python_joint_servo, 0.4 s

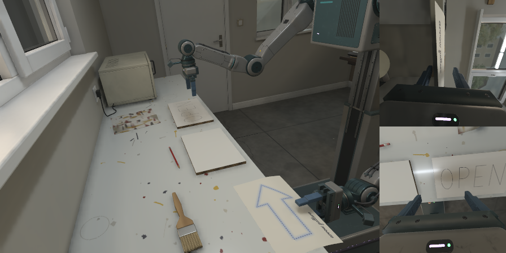R joints 48 0 68 0 -116 0, 725 -239 184, 0 0 -100, 0 -100 0, 110. L joints -7 25 75 10 21 100, 582 461 -3, 100 1 -1, 1 -8 100, 52. Torso joints 915. Camera 949 892 565, -15 -88 -45, -97 22 -11
right.servo_j([0.840, 0.000, 1.180, -0.001, -2.017, 0.000])
right.gripper.move(0.110)
left.servo_j([-0.125, 0.431, 1.315, 0.177, 0.366, 1.748])
left.gripper.move(0.052)
torso.move(0.915)

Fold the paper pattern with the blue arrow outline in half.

left.servo_j([-0.130, 0.436, 1.334, 0.193, 0.354, 1.730])
left.gripper.move(0.000)
